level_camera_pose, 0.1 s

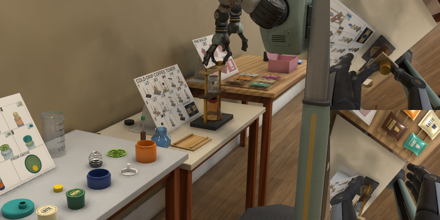R 387 402 2550, 1 100 -1, 99 0 15, 100, tips 0 -59 145, 23 58 147, 0 58 147, -23 57 147. L 277 428 2281, -1 100 -1, 99 1 16, 20, tips 0 20 144, 23 -78 145, 0 -18 146, -23 -77 145. Base. Camera 732, 0 29 96, 100 1 0
R597600887501600499599500515100t500500500i500500500m500500500r500500500 L569607820499600499599501516020t500500500i500500500m500500500r500500500 B500500500

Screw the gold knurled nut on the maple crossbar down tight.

R597600888501600499599500515100i500499500 L569607821499600499599501513006t500476490m500535481
